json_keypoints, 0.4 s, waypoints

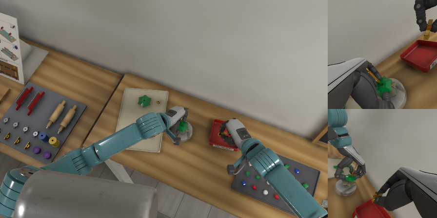R 491 -92 1021, 11 41 -91, 75 56 34, 0, tips 15 38 124, 17 55 125, 6 45 63. L 483 58 946, 2 -20 -98, -100 -2 -2, 21, tips 16 -21 106, 17 -71 107, 6 -43 72. Base. Camera 68 -161 2038, 37 25 -89, 45 -89 -7
{"right": {"points": [477.7, -141.0, 1130.0, 483.4, -97.7, 1017.8, 498.4, -86.4, 1024.7], "thumb": [15.2, 38.0, 123.9], "index": [16.6, 55.0, 125.0], "middle": [6.2, 44.8, 62.6]}, "left": {"points": [480.5, 82.6, 1063.5, 462.7, 57.7, 945.7, 503.9, 58.4, 946.5], "thumb": [16.4, -20.6, 106.3], "index": [16.9, -70.5, 107.2], "middle": [6.5, -43.2, 71.7]}, "base": [0.0, 0.0, 0.000]}

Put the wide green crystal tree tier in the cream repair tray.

{"right": {"points": [477.8, -141.0, 1130.2, 483.3, -97.9, 1017.9, 498.7, -86.3, 1025.0], "thumb": [16.1, 46.8, 120.9], "index": [18.1, 46.9, 122.4], "middle": [6.2, 44.8, 62.5]}, "left": {"points": [480.3, 82.7, 1078.2, 470.5, 57.9, 960.5, 495.8, 58.3, 961.0], "thumb": [16.3, -26.1, 105.3], "index": [17.8, -64.7, 105.5], "middle": [6.5, -43.2, 67.1]}}
